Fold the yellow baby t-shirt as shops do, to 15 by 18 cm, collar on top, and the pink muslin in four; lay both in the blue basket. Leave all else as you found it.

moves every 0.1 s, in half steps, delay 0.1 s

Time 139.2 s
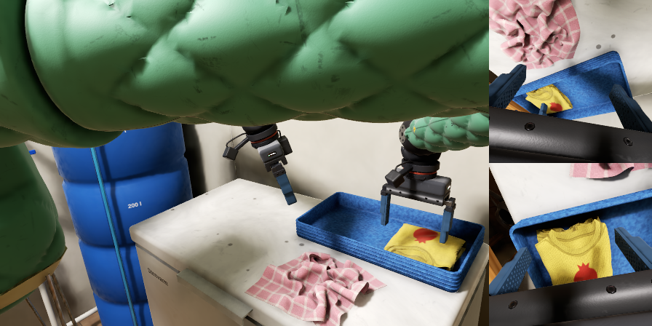C518 R582601411496600499429498570110e564500294 L517580428530595502494500600110e419497518

R494482501
hold
R496496502
hold
hold
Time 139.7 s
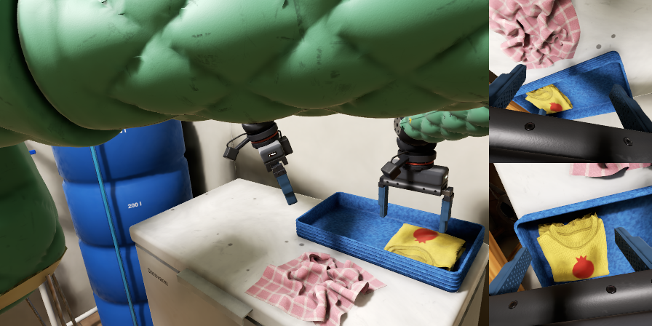C518 R581597411500600501428499570110e564499292 L517580428530595502494500600110e420497518

hold
R491494496500500500497 L495498504500500500497
R483492493499500502494 L496498509499500502494
R471490486 L493498520499498504500
R460486480497502500494 L489500529500496507494
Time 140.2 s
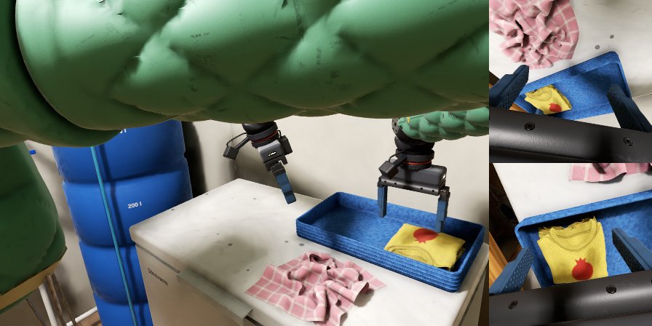C518 R579597410499600500428499570104e564499291 L517581429529596502493500600104e419497519

R445480474496502502500e499494492 L484500538499496512500
R434478468495500504494e498494486 L486502547498494513494
R426476465495500506500 L485502551498494516500
R421478462495500506494 L482504554498494516494
R421476462494500505500 L484500555498494516500
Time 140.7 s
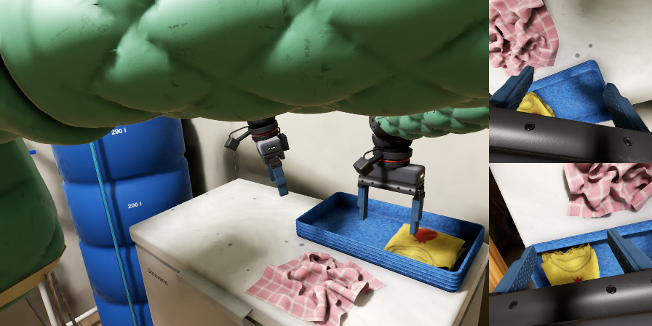C518 R563592402496600497429499570086e562497284 L514582441517599501489501599085e414496522

R419476462494500505494 L483502557498494516494
R419478472494500505500 L484502555498494516500
R413480483494500505494 L485504554500492517494
R412484495495500506500 L502508534497490518500
R412488502495500506494e511488536 L524512515497490518494e523516489
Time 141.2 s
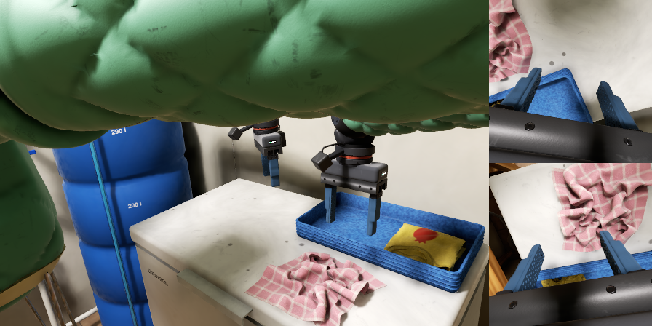C518 R541587394492599492429500570074e560497278 L510583456501600500482500598073e408496525

R410488503494500505500 L539514501497488518500e561520465
R413486503495500504494 L544514495497488518494
R414486501496500505500 L543514492497488518500
R419486502496500505494 L538512493495488516494
R430490503496500505500e511496543 L529512494496490512500
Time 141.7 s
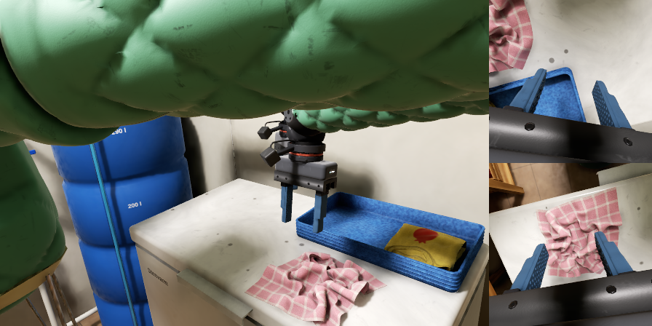C518 R518584394488598487429500570056e562496285 L522588456484599495471501596055e420500518

R443490503498500503494 L522510497498492509494
R462492501 L514504498498494506500
R476494499499500502494 L507500498499496504494
R487496500 L504498498
R494498501499500502494 L500498497500500500494
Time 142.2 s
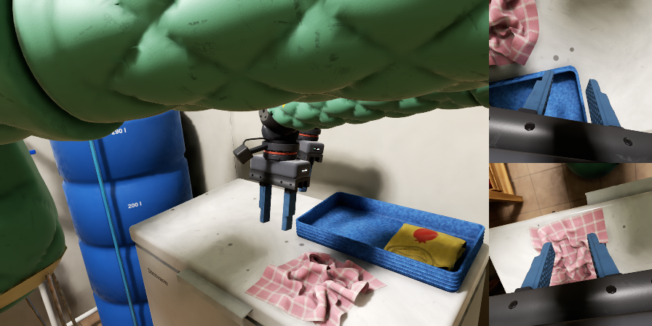C518 R507582395486598486429500570044e564495292 L527590455477597491465500594043e428503513

R497498500 L497498500
R497496500500500500494 L496496502501500498494
hold
hold
R497500500 L497498498500498500500
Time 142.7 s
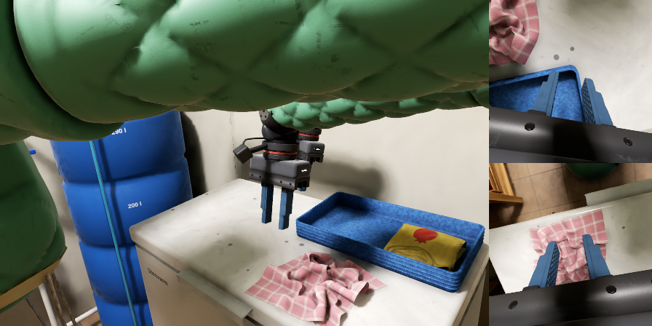C518 R507582395485598485429500570032e564495292 L527590455478597492465500594031e428503512

R496502502501500498500 L498500496500496500500
R493506502 L500504493501492498500
R490512503501500498497 L502506491502486497500
R489516504502500497500 L501508488502482497500
R487522508504500495500 L502510484504476498500
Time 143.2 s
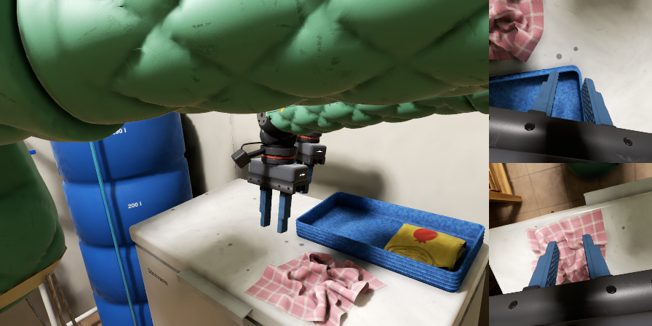C518 R506585395486598486429500570032e564496293 L528592454480598491457499590031e428504512

R484526508504500495500 L503512480505472496500
R483530510506500495500 L504516478505468496500
R483530510506500495500 L504516478505466496500
R481532509505500494500e505514526 L505516476506466495497
R483532510505500494500 L505516476506466495500
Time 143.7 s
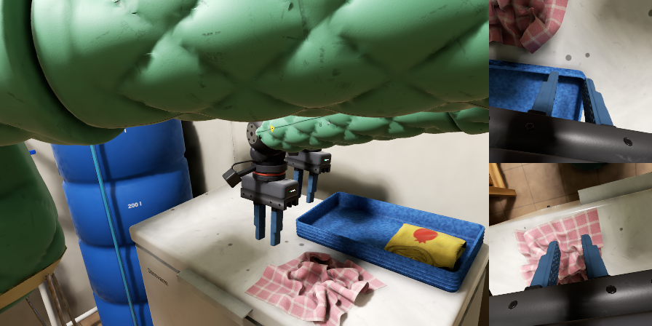C518 R502594398491599491429500570029e565500298 L530596448485598491433497574031e430506511

R483532510506500495500 L505516476505466494500
R482534511506500495500 L505518476506466495500
R483532510505500494500 L507516478506466495500
R483532510504500495500 L505516476506466495500
R483532510505500496500 L504516478505466496500e517508483
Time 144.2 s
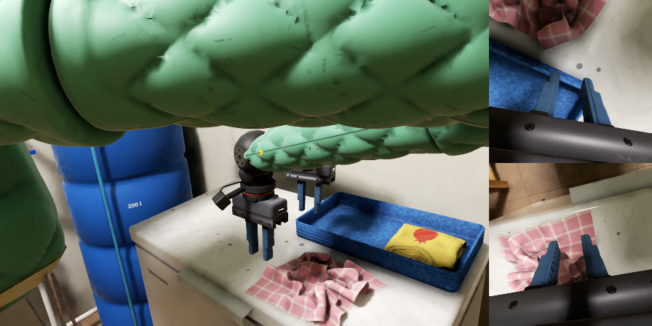C518 R498604400496600495429500570029e566505304 L532602442492599493412497548028e432508508

R483532510506500495500e501518526 L504516478505466496500
R482532507505500494500 L505516479506466495500
R484530508504500495500 L505516479506466495500
R487534508502500497500 L504518478505466494500
R492534504 L504516478506468495500
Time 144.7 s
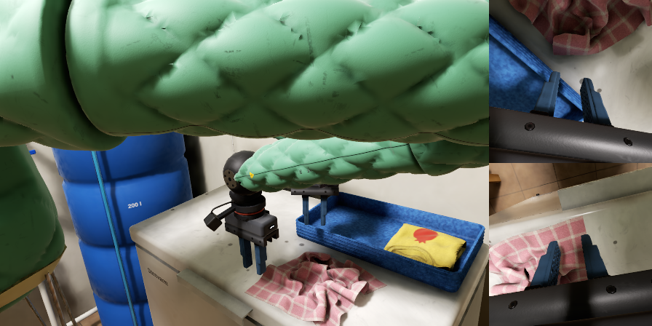C518 R495613403500600499429500570029e566511311 L534608436498600497401498517028e437508505

R494534501 L504520481505470496500
R496532499 L503534485502482497500
R496526499 L502544491
R497520500 L501540496
R497516500501500498500 L498532496500500500500
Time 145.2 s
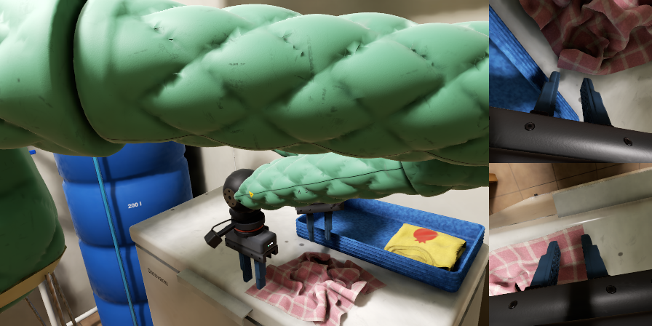C518 R494622403500600499429500570029e565517314 L536617432500600500400500500028e440513501

R497510500 L497520498
R496504499 L498510499
hold
hold
L497498500
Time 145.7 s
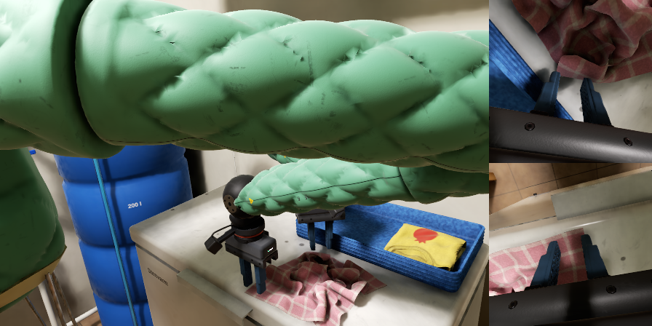C518 R494625403501600500429500570029e565519314 L536621432500600500400500499028e441516499

L497498500
R497498500 L497498500
R497504500 L495502504
R498508499 L494510508
R498510499 L495516506
